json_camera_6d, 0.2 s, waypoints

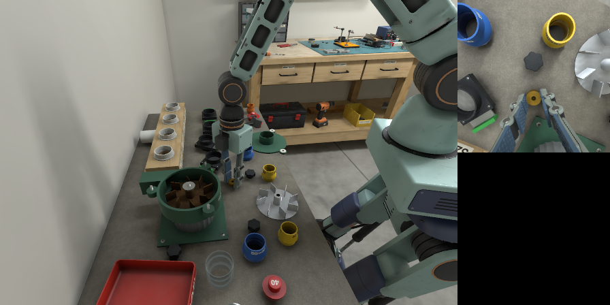R 11 78 723, 2 82 57, 74 37 -56, 26. Base. Camera 505, -2 -82 -57
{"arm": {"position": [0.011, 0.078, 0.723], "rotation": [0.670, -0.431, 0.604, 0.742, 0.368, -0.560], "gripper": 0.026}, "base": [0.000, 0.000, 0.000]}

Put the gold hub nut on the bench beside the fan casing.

{"arm": {"position": [0.012, 0.081, 0.725], "rotation": [0.669, -0.432, 0.605, 0.743, 0.366, -0.560], "gripper": 0.044}, "base": [0.000, 0.000, 0.000]}
